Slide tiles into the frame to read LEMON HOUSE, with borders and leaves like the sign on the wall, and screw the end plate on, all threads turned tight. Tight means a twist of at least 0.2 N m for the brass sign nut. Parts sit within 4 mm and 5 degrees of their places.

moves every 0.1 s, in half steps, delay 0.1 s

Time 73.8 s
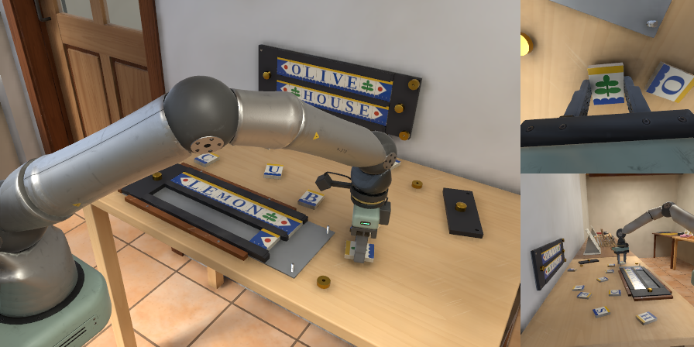C532 R548654433500600500520500598044e479558389

R480428498500532500500e470454494
R462450498500558500500e462448503
R448478501500580500500e458446512
R442494499500592500500e457446516
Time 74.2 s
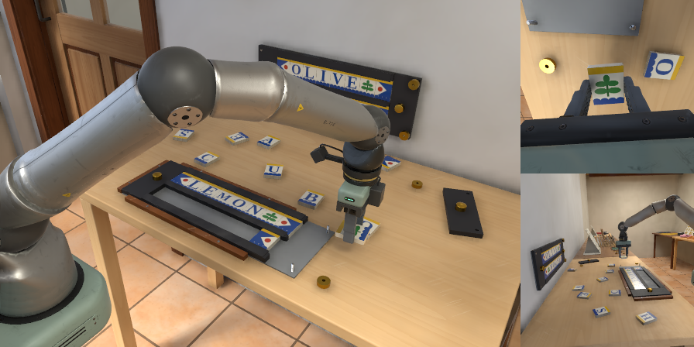C532 R542642433500600500552500586044e473549388

R438498498502598501500e455448520
R436500497502598501500e454452524
R436500497499600502500e453456526
R436500497499600502500e452458527
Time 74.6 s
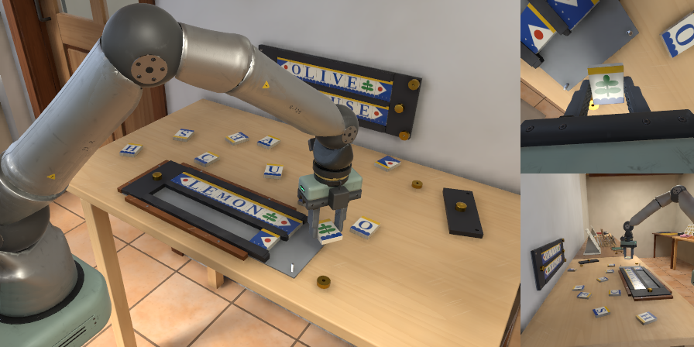C532 R528642432500600500596500527044e462537393

R439500497500598500500e453462526
R446506497500588500500
R455518498500572500500
R471544499500546500500
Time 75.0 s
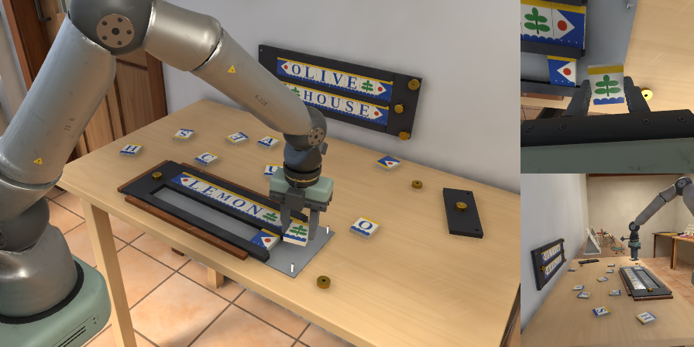C532 R515643432500600500591500458044e452529399

R486562500500522500500
R497556501
R500534500
R500514500
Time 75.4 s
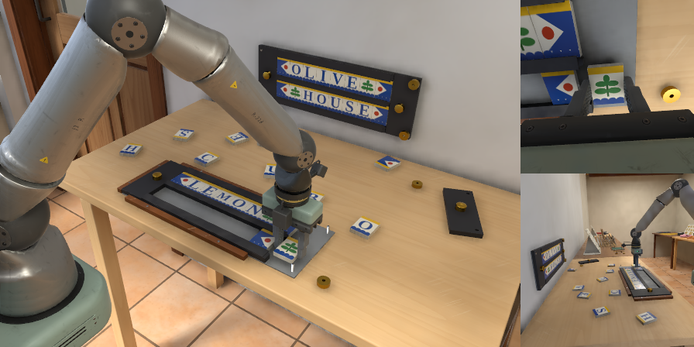C532 R512654432500600500583500444044e455531402

R500504500
hold
hold
R486500510500500500512e496496499
R468498522e488492504
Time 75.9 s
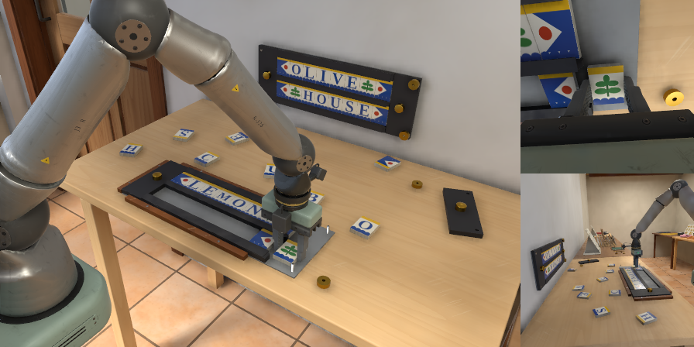C532 R512656432500600500583500444044e456532403

R454498531
R446500536
R453500533e473486535
R463500525e476488535
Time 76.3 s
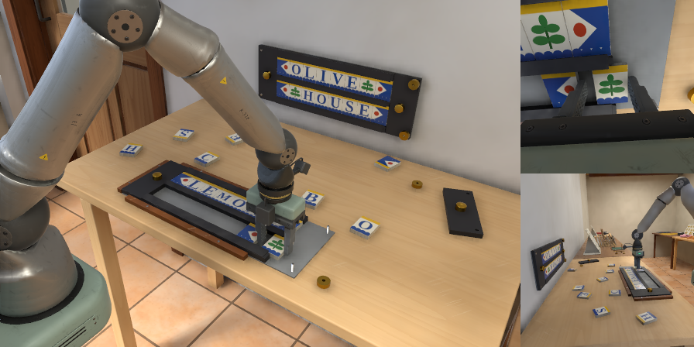C532 R503655438501600500583500444056e452529405

R480500515e487494518
R493500503
hold
hold
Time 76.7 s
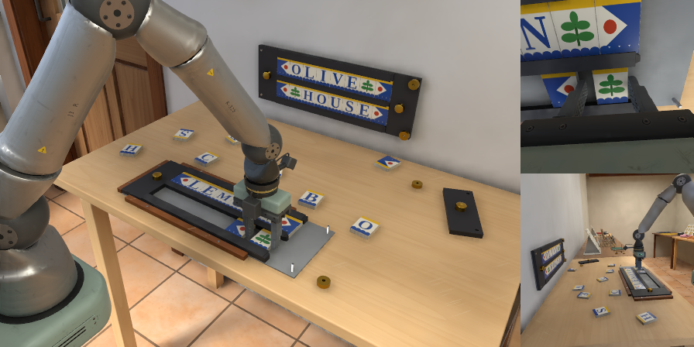C532 R498655441501600500583500444056e449527410

R500480500
R498458503500498500500
R483442517500482500500
R465438537499464502500
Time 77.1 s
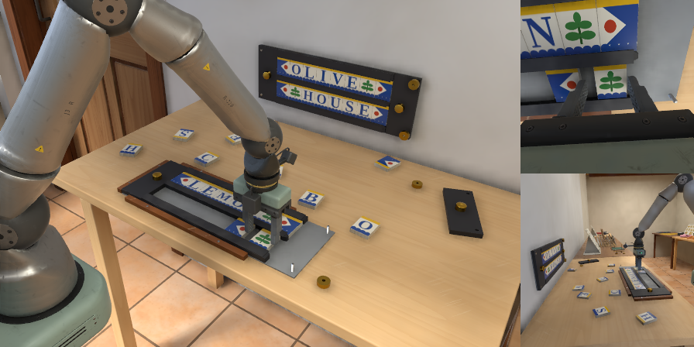C532 R498651442501600500583500445056e446525409

R441458561499438502500
R419484582500414500500
R409498593500404500500e484496516
R409500593500404500500e495500518
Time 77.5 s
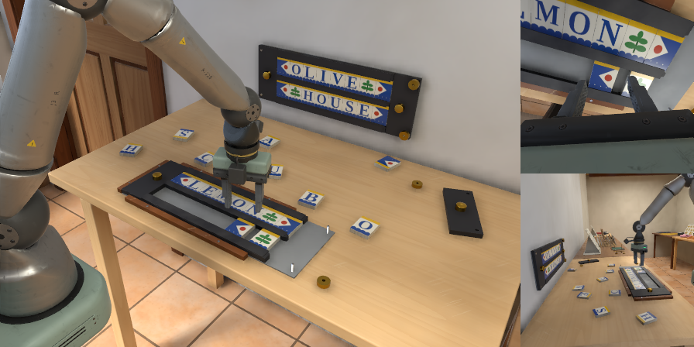C532 R485642455500600500599500488056e436521410

R409500593500404500500e498504523
R408500594499402502500
R408500594501402503500
R408502594502404501500
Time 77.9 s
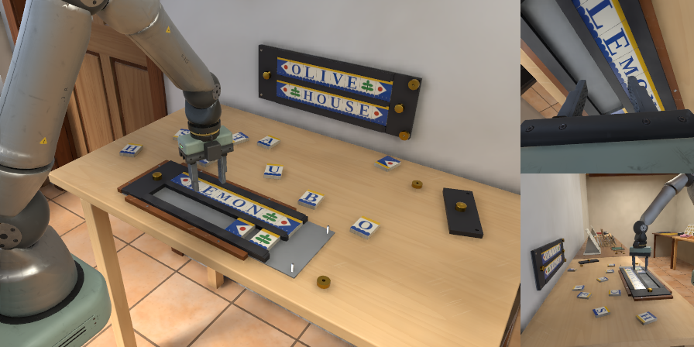C532 R464642475501600499580500560056e436521416

R409500593502404501500
R409500593500404500500e526528550
R411500594500404500500
R408500594502402501500
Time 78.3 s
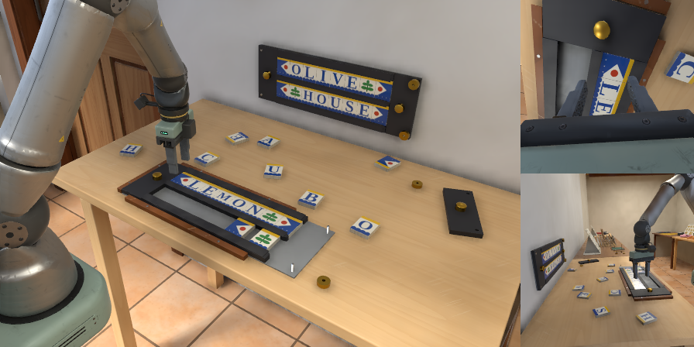C532 R444642496501600500517500599056e439526426

R408500594502402501500
R409500593500404500500e517556580
R408502594500404500500e512564584
R410504591500406500500e498564587
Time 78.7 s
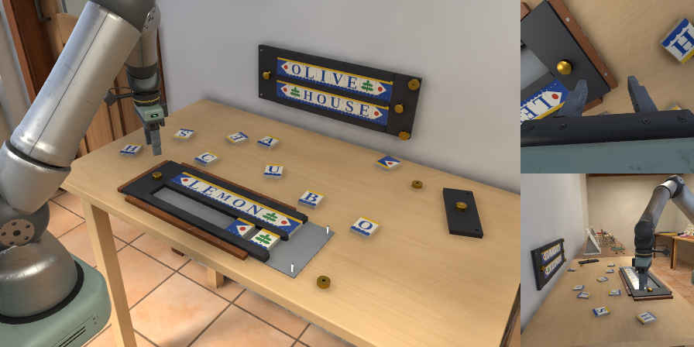C532 R423641517500600500444500583056e444536443

R419510582500414500500e489564582
R431520571502426501500e484560572
R458532544502454501500e489546548
R480536518502482501500e496528527
